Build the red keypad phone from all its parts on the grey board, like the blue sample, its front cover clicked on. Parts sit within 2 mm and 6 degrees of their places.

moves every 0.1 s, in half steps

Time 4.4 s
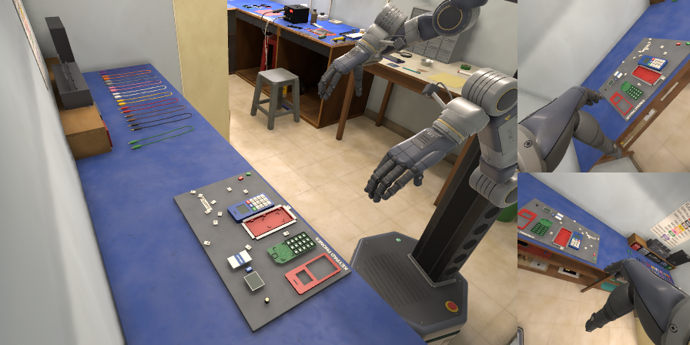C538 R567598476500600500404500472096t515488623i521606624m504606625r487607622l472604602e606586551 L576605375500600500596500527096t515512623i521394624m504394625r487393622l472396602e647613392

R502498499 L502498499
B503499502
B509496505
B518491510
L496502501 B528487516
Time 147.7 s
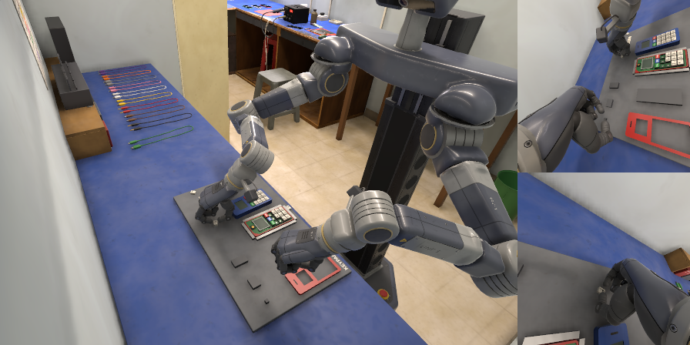C538 R475666401500600500401500484005t517533606i518562608m506544574r490540566l479539559e492625483 L524643350500600500595500470006t518469606i518437607m507457574r490460566l478461560e620621336

R501504502
hold
hold
Rt500503500i500495500
Rt500504500
Rt500504500i500494500
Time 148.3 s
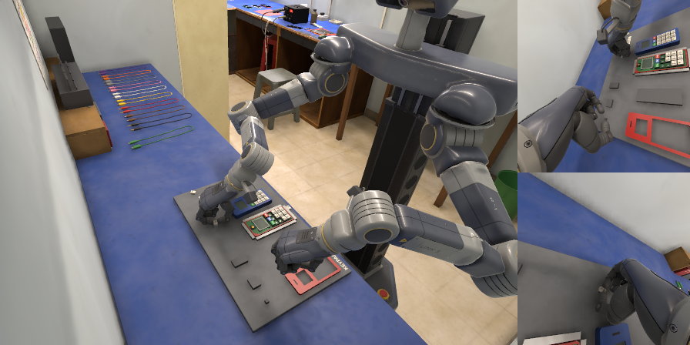C538 R475666401500600500401500484001t517535606i518559609m506544574r490540566l479539559e493625483 L524643350500600500595500470006t518469606i518437607m507457574r490460566l478461560e620621336

Ri501494499
Rt500498499i500498498
Rt501501498i501496497m500500498r500500498l500501499
Rt501503497i501496497m500500497r500500497l501500497
R501492502m500500497l501500497
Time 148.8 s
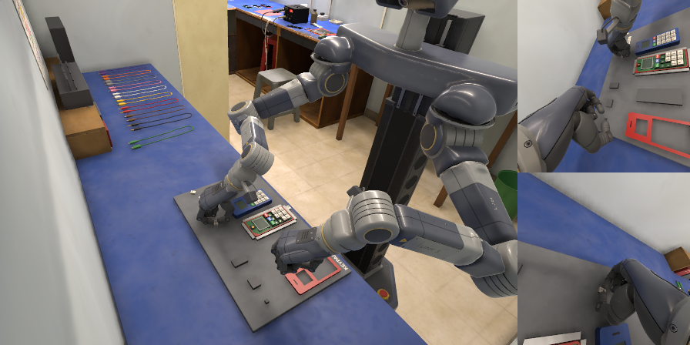C538 R475666401500600500401500484001t518534606i519556608m506544572r490540564l479539558e493625483 L524643350500600500595500470006t518469606i518437607m507457574r490460566l478461560e620621336

R501482502t500505498m500500497r500500497l501500497
R502476501i500496498m500500497r500500497
R502474501500498500500m500500497l500500498
R509478502500484500500m500500497r500500497l500500498e492488510
R516484504500466500500e491490529
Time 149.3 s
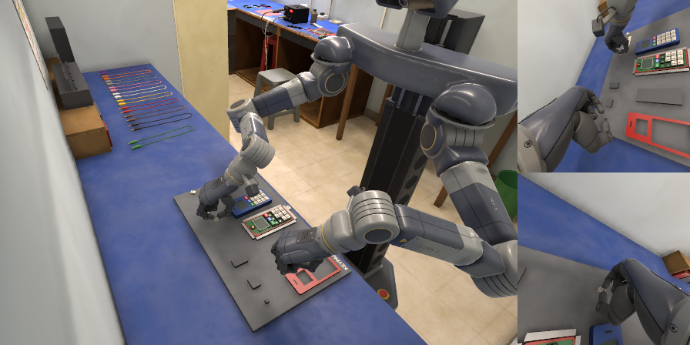C538 R476661401500600500402500479000t517535606i519556608m506544568r491540560l479539554e491623484 L524643350500600500595500470006t518469606i518437607m507457574r490460566l478461560e620621336

R526490503498444501500m500500497r499500497l500501498e493496552
R536496503498424499500e497500565
R538498504499416498500m500500497r500501498l500501498e500500566
R538498504499416498500e500496560
R540498503498416499500e501492549
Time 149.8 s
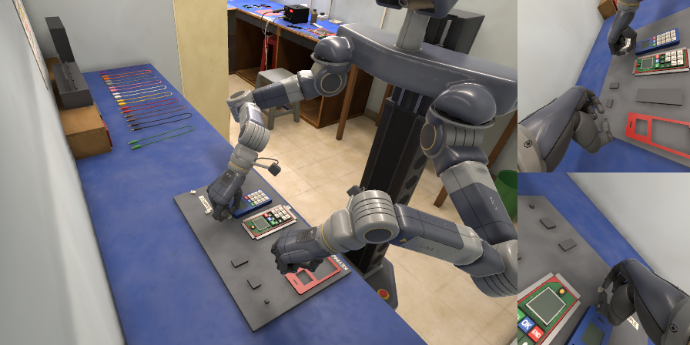C538 R485660402500600500437500422000t517535606i519556608m506544564r490541557l479541552e490622500 L524643350500600500595500470006t518469606i518437607m507457574r490460566l478461560e620621336

R540500503499416498500m500501499r499501499l500501499e500488537
R538500502499416498500e498488521
R538498502499416498500
R538498502499416498500r500502499
R540498501499414496500
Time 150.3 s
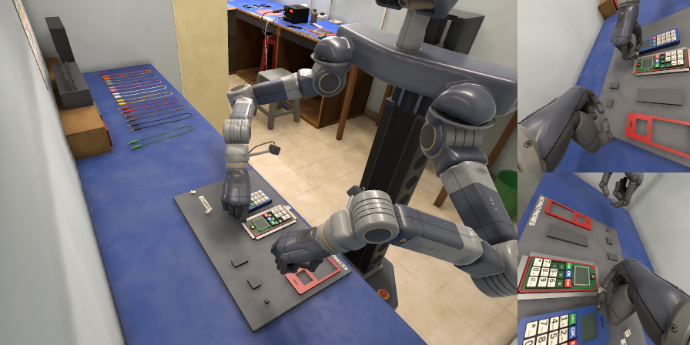C538 R495660402501600501512501401001t517535606i519556608m506545563r490542556l478542551e490619504 L524643350500600500595500470006t518469606i518437607m507457574r490460566l478461560e620621336

R540498501499414498500
R540498501499416498500
R540500501501416498500e493488438
R540500501502414499500e493478429
R538498502500416500500
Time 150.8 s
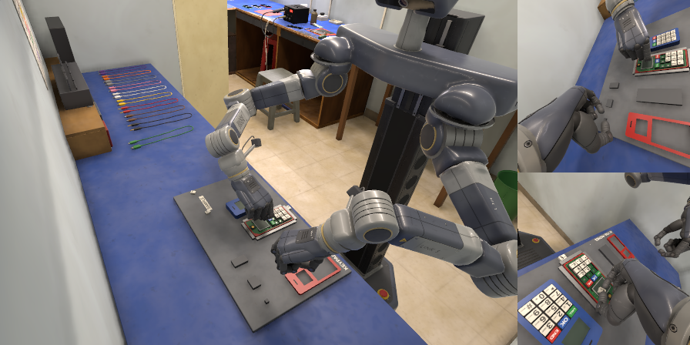C538 R506660402501600503581501441001t517535606i519556608m506545563r490543556l478542551e488617489 L524643350500600500595500470006t518469606i518437607m507457574r490460566l478461560e620621336

R540498501500416500500
R540500503501416502500
R540500503501416502500e513474418
R538500504502416499500e517472419
R538500502502420499500e522478423
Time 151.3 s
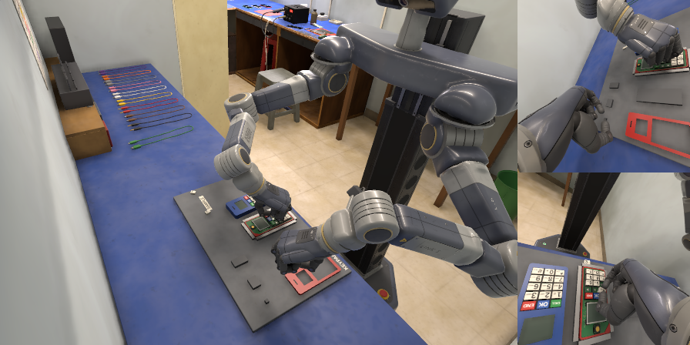C538 R517660403499600503598501518001t517535606i519556608m506545563r490543556l478542551e491612468 L524643350500600500595500470006t518469606i518437607m507457574r490460566l478461560e620621336

R530502502501436502500e521484440
R519504503501456502500e514482461
R509508504500478500500e505482482
R503508503t501506497i500496499e501488489
R502506501500500500500e501494496
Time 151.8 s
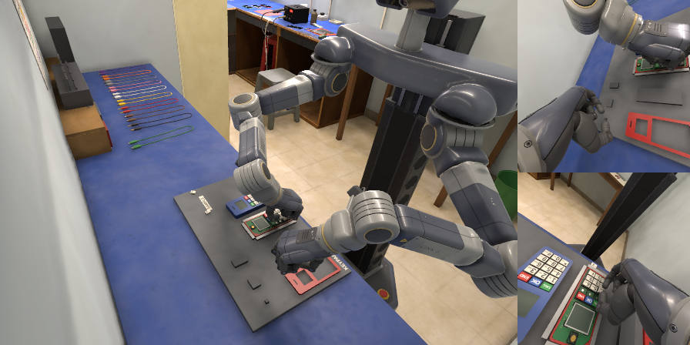C538 R521661403498600503586501551001t517535606i518557608m506545563r490543556l478542551e494607459 L524643350500600500595500470006t518469606i518437607m507457574r490460566l478461560e620621336

hold
hold
hold
hold
hold
hold
